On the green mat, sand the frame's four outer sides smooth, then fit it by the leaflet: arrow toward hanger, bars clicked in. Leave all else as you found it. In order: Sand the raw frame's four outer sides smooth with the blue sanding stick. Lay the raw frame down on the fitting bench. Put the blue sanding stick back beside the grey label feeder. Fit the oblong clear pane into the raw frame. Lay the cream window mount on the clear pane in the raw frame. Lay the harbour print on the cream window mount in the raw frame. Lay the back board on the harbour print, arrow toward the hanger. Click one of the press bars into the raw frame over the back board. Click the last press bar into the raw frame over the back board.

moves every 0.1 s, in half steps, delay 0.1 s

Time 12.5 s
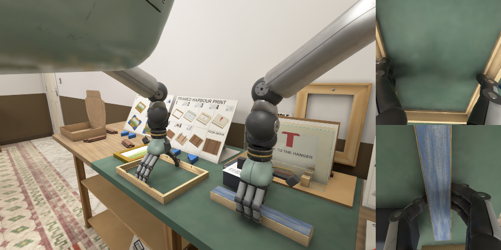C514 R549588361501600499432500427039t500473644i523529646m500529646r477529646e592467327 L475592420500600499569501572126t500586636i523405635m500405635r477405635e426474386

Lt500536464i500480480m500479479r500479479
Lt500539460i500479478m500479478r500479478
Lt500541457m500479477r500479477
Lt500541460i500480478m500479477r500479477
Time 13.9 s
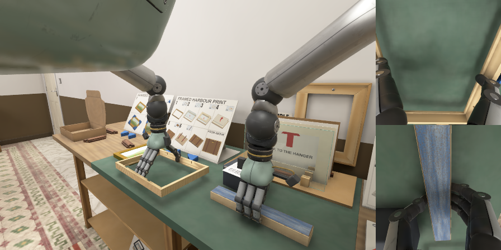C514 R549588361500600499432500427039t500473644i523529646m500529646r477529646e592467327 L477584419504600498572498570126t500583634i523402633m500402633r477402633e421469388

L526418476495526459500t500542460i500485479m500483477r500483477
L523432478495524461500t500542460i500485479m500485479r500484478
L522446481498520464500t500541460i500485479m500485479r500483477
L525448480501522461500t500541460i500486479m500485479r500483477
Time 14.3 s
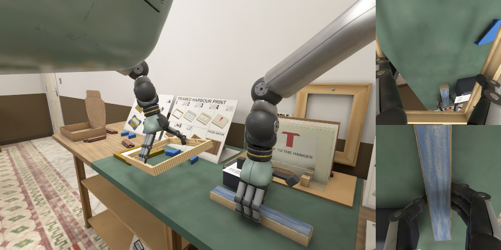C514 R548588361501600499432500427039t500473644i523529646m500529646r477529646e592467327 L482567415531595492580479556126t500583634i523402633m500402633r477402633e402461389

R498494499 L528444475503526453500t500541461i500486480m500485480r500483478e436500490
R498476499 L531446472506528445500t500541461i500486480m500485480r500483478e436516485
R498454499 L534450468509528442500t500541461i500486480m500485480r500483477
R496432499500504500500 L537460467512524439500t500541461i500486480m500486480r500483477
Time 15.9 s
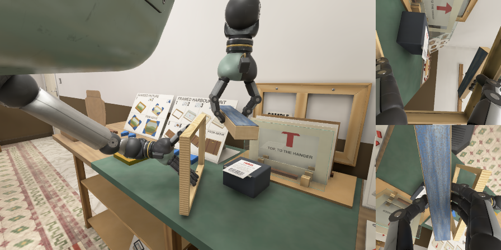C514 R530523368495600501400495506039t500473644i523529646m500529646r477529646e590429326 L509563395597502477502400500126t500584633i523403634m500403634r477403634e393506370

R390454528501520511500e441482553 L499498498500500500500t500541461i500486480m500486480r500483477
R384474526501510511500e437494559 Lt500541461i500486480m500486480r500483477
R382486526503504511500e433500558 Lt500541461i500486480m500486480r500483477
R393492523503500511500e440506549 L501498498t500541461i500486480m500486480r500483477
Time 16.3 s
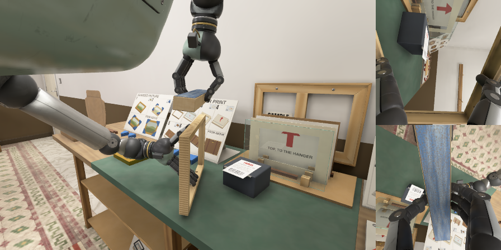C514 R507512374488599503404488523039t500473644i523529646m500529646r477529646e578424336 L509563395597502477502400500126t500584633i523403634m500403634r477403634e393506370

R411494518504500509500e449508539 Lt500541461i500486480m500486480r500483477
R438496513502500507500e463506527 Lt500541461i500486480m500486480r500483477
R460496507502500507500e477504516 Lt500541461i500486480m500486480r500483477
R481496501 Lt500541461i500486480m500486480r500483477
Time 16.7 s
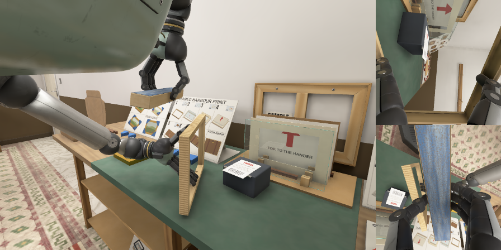C514 R487511379482598504405481523039t500473644i523529646m500529646r477529646e566425345 L509563395597501477502400500126t500584633i523403634m500403634r477403634e393506371

Lt500541461i500486480m500486480r500483477
Lt500541461i500486480m500486480r500483477
Lt500541461i500486480m500486480r500483477
Lt500541461i500486480m500486480r500483477
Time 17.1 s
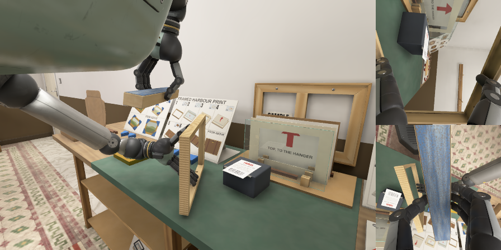C514 R484511379480598505405479523039t500473644i523529646m500529646r477529646e564425346 L509563395597502477502400500126t500584633i523403634m500403634r477403634e393506370

L499498498t500541461i500486480m500486480r500483477
R501498496 Lt500541461i500486480m500486480r500483477
R504500495 Lt500541461i500486480m500486480r500483477
Lt500541461i500486480m500486480r500483477
Lt500541461i500486480m500486480r500483477
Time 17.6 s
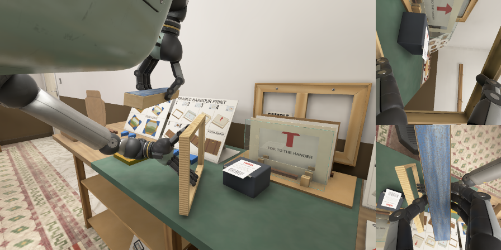C514 R485511379480598505405479523039t500473644i523529646m500529646r477529646e565425346 L509563395597502477502400500126t500584633i523403634m500403634r477403634e393506370

Lt500541461i500486480m500486480r500483477
Lt500541461i500486480m500486480r500483477
L501502498500502500500t500541461i500486480m500486480r500483477
L501508498499506502500t500541461i500486480m500486480r500483477
L503510497499506502500t500541461i500486480m500486480r500483477
L502508499t500541461i500486480m500486480r500483477
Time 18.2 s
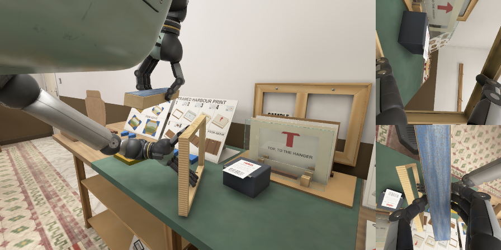C514 R485511379480598505405479523039t500473644i523529646m500529646r477529646e565425346 L509564395597502475502400500126t500584633i523403634m500403634r477403634e395507371

L501504498t500541461i500486480m500486480r500483477
L499502498t500541461i500486480m500486480r500483477
L499502498t500541461i500486480m500486480r500483477
L499504498t500541461i500486480m500486480r500483477
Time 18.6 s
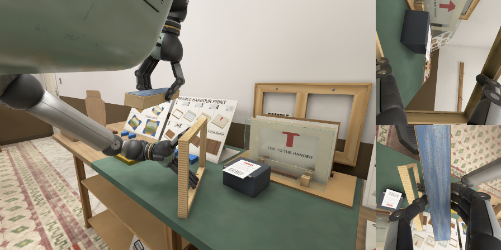C514 R485511379480598505405479523039t500473644i523529646m500529646r477529646e565425346 L510565395596502474502400500126t500584633i523403634m500403634r477403634e396507370

Lt500540461i500486480m500486480r500483477
Lt500540461i500486480m500486480r500483477
L501502498t500540461i500486480m500485480r500482477
Lt500540461i500486480m500485480r500482477
Lt500540461i500485480m500485480r500482477
R509506490499500498500 Lt500540461i500485480m500485480r500482477
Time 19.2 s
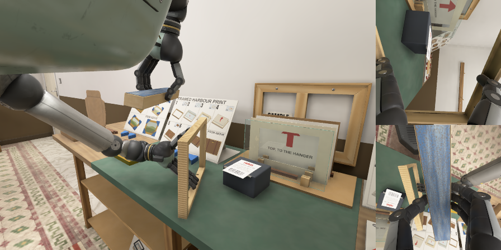C514 R485511379480598505405479523039t500473644i523529646m500529646r477529646e565425346 L509566395596502474502400499126t500585632i523404635m500404635r477404635e397508370

R524524474498500493500 Lt500539462i500485481m500485481r500482478
R540542457497500489500 Lt500539462i500485481m500485481r500482478
R552556444498502485500 Lt500539462i500485481m500485481r500482478
R558560444496502484500 Lt500539462i500485481m500485481r500482478
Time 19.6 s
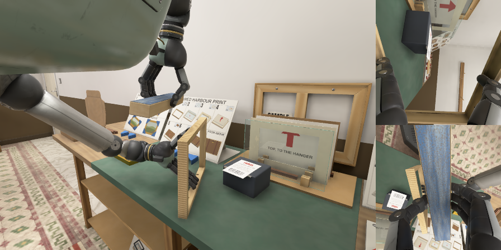C514 R490517374485599504404485523039t500473644i523529646m500529646r477529646e567427345 L509566395596502474502400499126t500585632i523404635m500404635r477404635e397508370

R562558458496500484500 Lt500539462i500485481m500485481r500482478
R551550475497500489500e511518497 Lt500539462i500485481m500485481r500482478
R529544486498500493500 Lt500539462i500485481m500485481r500482478
R510530495 Lt500539462i500485481m500485481r500482478
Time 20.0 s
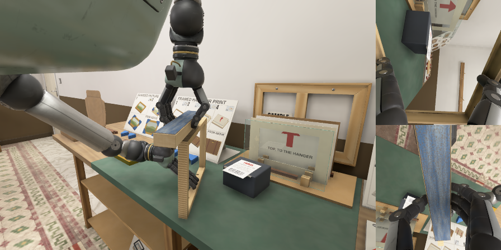C514 R502530366496600501403495524039t500473644i523529646m500529646r477529646e570432345 L510566395596503474502400499126t500586632i523404635m500404635r477404635e396508370

R501512498 Lt500539462i500485481m500485481r500482478
Lt500539462i500485481m500485481r500482478
L501500498t500539462i500485481m500485481r500482478
Lt500539462i500485481m500485481r500482478
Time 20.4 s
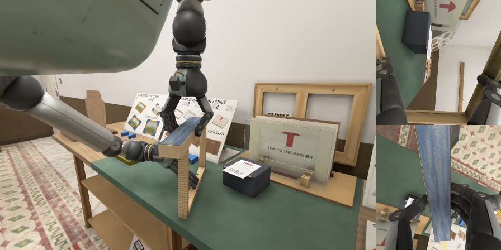C514 R503533365497600501403497524038t500473644i523529646m500529646r477529646e570434345 L509566395596502474502400499126t500586632i523404635m500404635r477404635e396508370

R506506523 Lt500539462i500485480m500485480r500482477
R516512565 Lt500539462i500485480m500485480r500482477
R527514600 Lt500539462i500485480m500485480r500482477
R531512613 Lt500539462i500485480m500485480r500482477
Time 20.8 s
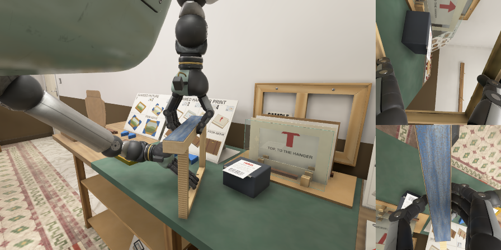C514 R505534373497600501403496524038t500473644i523530646m500530646r477530646e570434346 L509566395597502474502400499126t500586632i523405635m500405635r477404635e397508370

R533512616502502499500 Lt500539462i500485480m500485480r500482477
R531512613 Lt500539462i500485480m500485480r500482477
R532512611 Lt500539462i500485480m500485480r500482477
R532510611 Lt500539462i500485480m500485480r500482477
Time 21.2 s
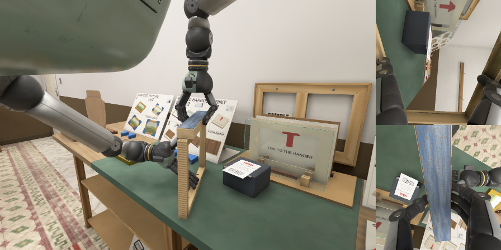C514 R511533397497600501403497525038t500473644i523530646m500530646r477530646e565436349 L509566395597502474502400499126t500586632i523405635m500405635r477405635e397508370

R532512611 Lt500537463i500485481m500485481r500480475
R531512613 Lt500536462i500485480m500484480r500479474
R519510562 Lt500536462i500484480m500484480r500479474
R497512474 Lt500536463i500484480m500484480r500479475
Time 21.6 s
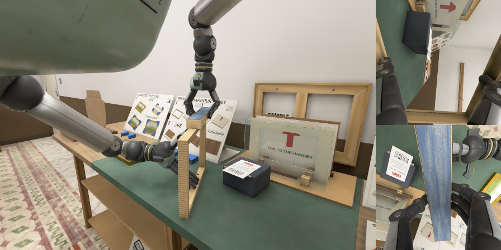C514 R517533420496600501403496525038t500473644i523530646m500530646r477530646e553439355 L509566396597502474502400500126t500589632i523406637m500406637r477406637e397508370

R482512411 Lt500535462i500484479m500483479r500479474
R474510382 Lt500535462i500484479m500483479r500479474
R471512377 Lt500535462i500484479m500483479r500479474
R470512381 Lt500535462i500484479m500483479r500479474
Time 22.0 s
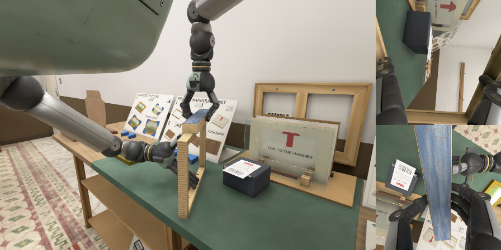C514 R513533403497600502403497525038t500473644i523530646m500530646r477530646e562438351 L509567395596503474503400499126t500589632i523406637m500406637r477406637e396508370

R470512383 Lt500535462i500484479m500483479r500479474
R470512381 Lt500536462i500484479m500483479r500479474
R470514381 Lt500536462i500484479m500483479r500479474
R470514381496500501500 Lt500536462i500484479m500483479r500479474
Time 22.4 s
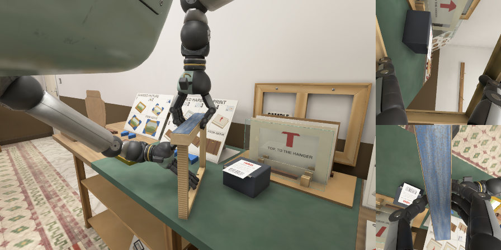C514 R507534380497600503403497525038t500473644i523530646m500530646r477530646e570439347 L509567395596502474502400499126t500589632i523406637m500406637r477406637e396508370

R485514429 Lt500536462i500484479m500483479r500479474
R506514516 Lt500536462i500484479m500483479r500479474
R523514580 Lt500536462i500484479m500484479r500479474
R531512609500500500500 Lt500536463i500484480m500484480r500479475
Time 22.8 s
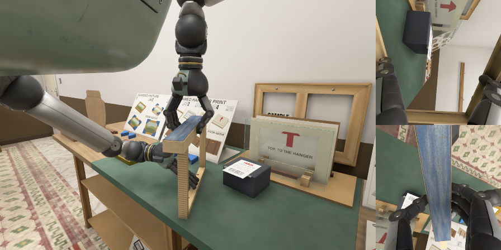C514 R505534374497600501403497525038t500474644i523530646m500530646r477530646e572440346 L509567395596502474502400499126t500589632i523406637m500406637r477406637e397508370

R533512614 Lt500536463i500484480m500484480r500479475
R531512613 Lt500536462i500484479m500484479r500479474
R532512611 Lt500536462i500484479m500484479r500479474
R531512609502500499500 Lt500536462i500484479m500484479r500479474
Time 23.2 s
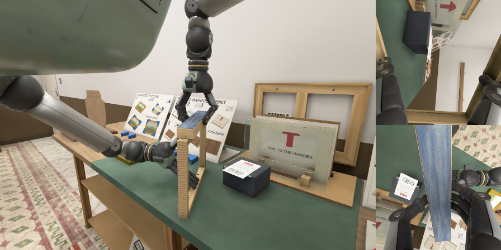C514 R511533397496600500403496525038t500474644i523530646m500530646r477530646e567441349 L509567395596502474502400499126t500589632i523406637m500406637r477406637e397508370

R532512611 Lt500536462i500484479m500484479r500479474
R532512611 Lt500536462i500484479m500484479r500479474
R519512562 Lt500536462i500484479m500483479r500479474
R495512476 Lt500535462i500484479m500483479r500479474
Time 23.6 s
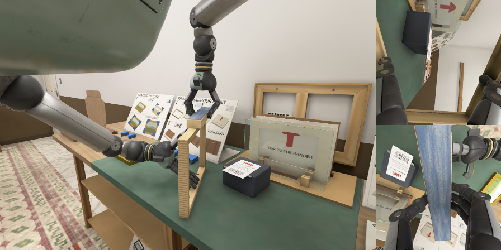C514 R517533420496600501403496525038t500474644i523530646m500530646r477530646e554442355 L509566396597502474502400500126t500589632i523406637m500406637r477406637e397508370

R480512411 Lt500535462i500484479m500483479r500479474
R474512382 Lt500536462i500484479m500483479r500479474
R471512377 Lt500536463i500484480m500484480r500479475
R471512379 Lt500536463i500484480m500484480r500479475
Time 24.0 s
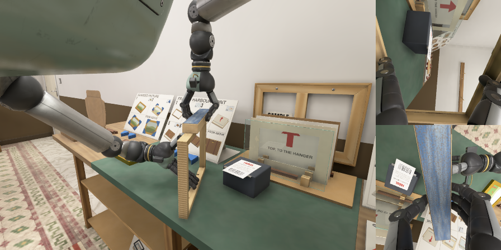C514 R513533403497600503403497525038t500474644i523530646m500530646r477530646e563443352 L509567395596502474502400499126t500589632i523406637m500406637r477406637e396508370

R470514383496500501500 Lt500536463i500484480m500484480r500479475
R470514381 Lt500536462i500484479m500483479r500479474
R471514379 Lt500536462i500484479m500483479r500479474
R471514379 Lt500536462i500484479m500483479r500479474
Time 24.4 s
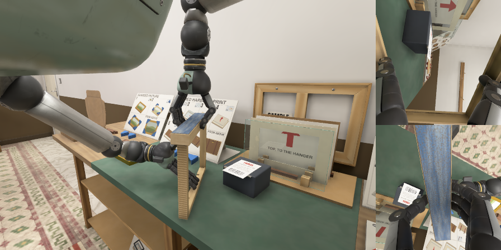C514 R507534380497600503403497525038t500474644i523530646m500530646r477530646e571444347 L509567395596502473502400499126t500589632i523406637m500406637r477406637e396508370

R483514428 Lt500536462i500484479m500483479r500479474
R506514514 Lt500536462i500484479m500483479r500479474
R523514580 Lt500536462i500484479m500483479r500479474
R531514609 Lt500536463i500484480m500484480r500479475
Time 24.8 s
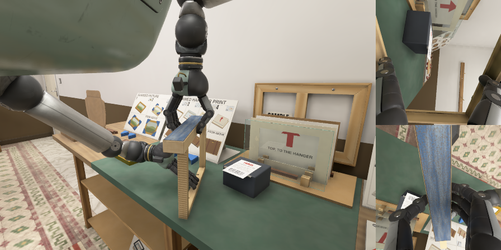C514 R505534374497600502403497524038t500474644i523530646m500530646r477530646e573446346 L509567395596502474502400499126t500589632i523406637m500406637r477406637e397508370

R531512613 Lt500536463i500484480m500484480r500479475
R531512613 Lt500536462i500484479m500484479r500479474
R532512611502500499500 Lt500536462i500484479m500484479r500479474
R533512610 Lt500536462i500484479m500484479r500479474
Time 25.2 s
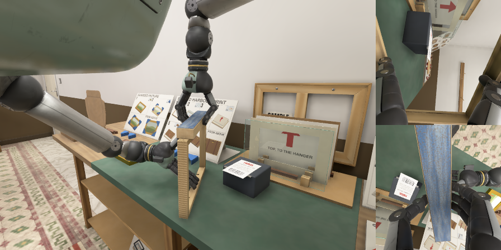C514 R511534397497600500403497524038t500474644i523530646m500530646r477530646e567446349 L509567396597502474502400499126t500589632i523406637m500406637r477406637e397508370

R532512611 Lt500536463i500484480m500484480r500479475
R532512611 Lt500536462i500484479m500484479r500479474
R519512562 Lt500535462i500484479m500483479r500479474
R497512474 Lt500535462i500484479m500483479r500479474
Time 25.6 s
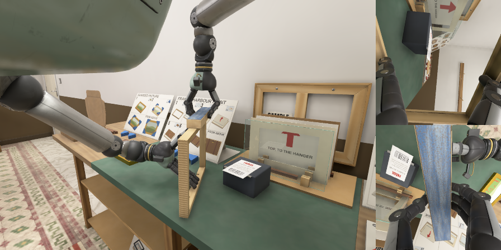C514 R517533420496600500403496525038t500474644i523530646m500530646r477530646e554446356 L509566396597502474502400500126t500589632i523406637m500406637r477406637e397508370

R480512411 Lt500535462i500484479m500483479r500479474
R474512382 Lt500536463i500484480m500484480r500479475
R471512377 Lt500536462i500484479m500483479r500479474
R470512381 Lt500536462i500484479m500484479r500479474
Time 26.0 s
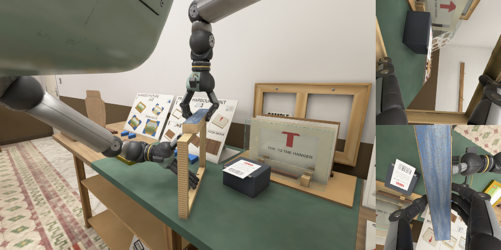C514 R513533403497600502403497525038t500474644i523530646m500530646r477530646e564447352 L509567395596502474502400499126t500589632i523406637m500406637r477406637e396508370

R470512383496500501500 Lt500536463i500484480m500484480r500479475
R470514383 Lt500536463i500484480m500484480r500479475
R470514381 Lt500536462i500484479m500484479r500479474
R473514379 Lt500536462i500484479m500483479r500479474
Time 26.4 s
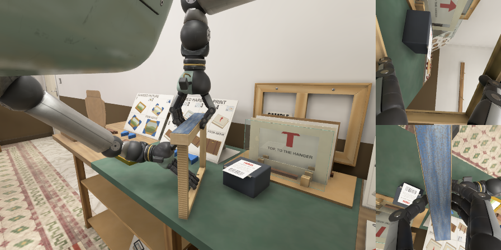C514 R507534380497600503403497525038t500474644i523530646m500530646r477530646e572449347 L509567395596502473502400499126t500589632i523406637m500406637r477406637e396508370

R480494413 Lt500536462i500484479m500483479r500479474
R494462471 Lt500536462i500484479m500483479r500479474
R492432527499500504500 Lt500536462i500484479m500483479r500479474
R476424547502500509500 Lt500536462i500484479m500483479r500479474
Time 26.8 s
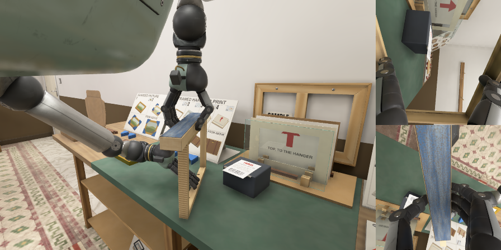C514 R504529369497600502403497525038t500473644i523530646m500530646r477530646e574449346 L510566395596502473502400500126t500589632i523406637m500406637r477406637e397508370

R454426543503500511500 Lt500536462i500484479m500483479r500479474
R440434528503500511500 Lt500535462i500484479m500483479r500479474
R432446518504500514500 Lt500536462i500484479m500483479r500479474
R429462515504500516500 Lt500536462i500484479m500483479r500479474
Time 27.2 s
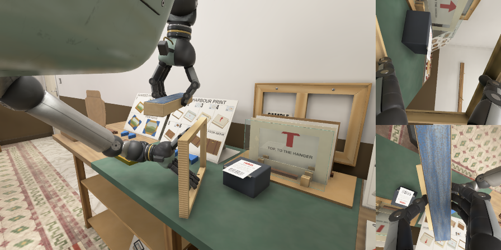C514 R493514377489599503404488525038t500474644i523530646m500530646r477530646e569441348 L510566395596502474502400500126t500589632i523406637m500406637r477406637e397508370

R447478510503500511500 Lt500536462i500484479m500483479r500479474
R476492503 Lt500536462i500484479m500483479r500479474
Lt500536462i500484479m500483479r500479474
Lt500536462i500484479m500483479r500479474
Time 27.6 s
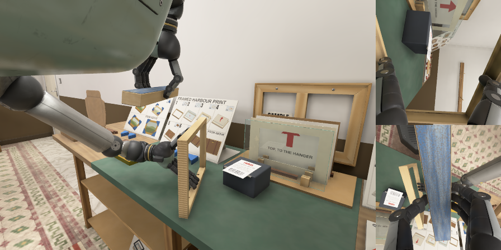C514 R484510379482598505405482524038t500473644i523530646m500530646r477530646e564441351 L509566395596502474502400500126t500589632i523406637m500406637r477406637e397508370

Lt500536462i500484479m500483479r500479474
R504492507e501482496 L501486498495500503500t500536462i500484479m500483479r500479474
R510484530e500458492 L501464498485500508500t500536462i500484479m500483479r500479474
R518474553501500502500e496438486 L501438498465500513500t500536462i500484479m500483479r500479474
